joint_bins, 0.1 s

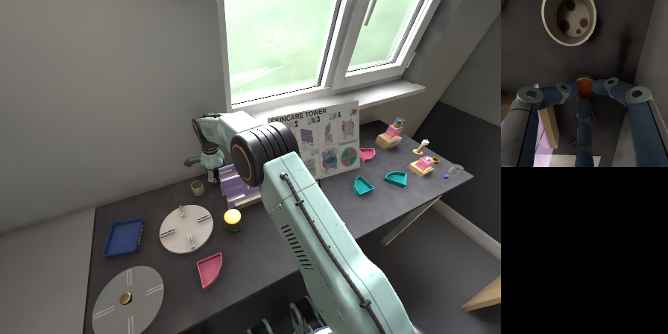R joints -7 49 57 -2 63 38, 626 77 43, 1 0 -100, 86 -51 1, 19, tips 0 -17 146, 17 10 146, -15 8 146. Torso joints 166. Base. Camera 54 176 669, 64 -29 -71, -41 -91 0

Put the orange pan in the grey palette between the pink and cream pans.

128 128 128 128 128 128 8 128 128 128 128 128 128 128 128 128 128 128 128 128
